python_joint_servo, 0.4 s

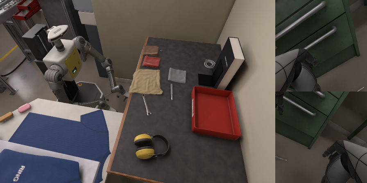R joints -3 10 -34 88 -23 -55 59, 492 -159 246, 1 5 -100, 97 -22 0, 74, tips 9 -10 133, 17 112 134, 6 47 80, -11 44 71. L joints 34 19 -77 70 -1 -52 91, 605 52 246, 0 -5 -100, -100 -5 0, 74, tips 9 10 133, 16 -113 134, 7 -47 80, -11 -44 71. Torso joints 399. Base. Camera 924 -1001 1820, -12 61 -78, 98 18 -1
right.servo_j([-0.058, 0.166, -0.593, 1.540, -0.408, -0.952, 1.021])
right.gripper.move(0.074)
right.move_thumb(0.009, -0.010, 0.133)
right.move_index(0.017, 0.112, 0.134)
right.move_middle(0.006, 0.047, 0.080)
right.move_ring(-0.011, 0.044, 0.071)
left.servo_j([0.586, 0.338, -1.342, 1.215, -0.019, -0.914, 1.595])
left.gripper.move(0.074)
left.move_thumb(0.009, 0.010, 0.133)
left.move_index(0.016, -0.113, 0.134)
left.move_middle(0.007, -0.047, 0.080)
left.move_ring(-0.011, -0.044, 0.071)
torso.move(0.399)
base.move(0.000, 0.000, 0.000)

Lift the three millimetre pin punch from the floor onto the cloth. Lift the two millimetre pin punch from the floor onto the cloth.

right.servo_j([-0.060, 0.168, -0.594, 1.554, -0.404, -0.964, 1.016])
right.move_index(0.017, 0.113, 0.135)
left.servo_j([0.589, 0.345, -1.340, 1.236, -0.013, -0.928, 1.591])
left.move_ring(-0.011, -0.043, 0.071)
torso.move(0.355)
